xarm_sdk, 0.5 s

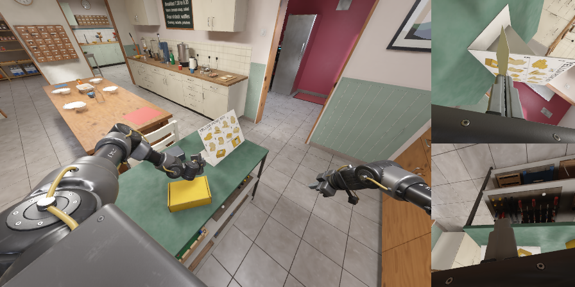R 719 -128 230, 29 37 -88, -95 20 -23, 0. L 618 450 184, 82 28 -51, 37 42 83, 0. Base. Head 32 40. Camera 123 45 839, 65 41 -64, 53 -85 0
right.set_servo_cartesian([718.6, -128.3, 229.7, -165.5, 24.0, -95.8])
right.set_gripper_position(0)
left.set_servo_cartesian([617.6, 450.2, 184.4, 121.5, 13.7, 117.0])
left.set_gripper_position(1)
base.move(0.0, 0.0, 0.0)
head.move(31.9, 39.7)

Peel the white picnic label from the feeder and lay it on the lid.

right.set_servo_cartesian([719.0, -127.9, 229.4, -165.4, 23.9, -95.8])
right.set_gripper_position(3)
left.set_servo_cartesian([620.2, 314.8, 188.5, 119.5, 13.1, 103.4])
left.set_gripper_position(0)
head.move(31.8, 39.7)
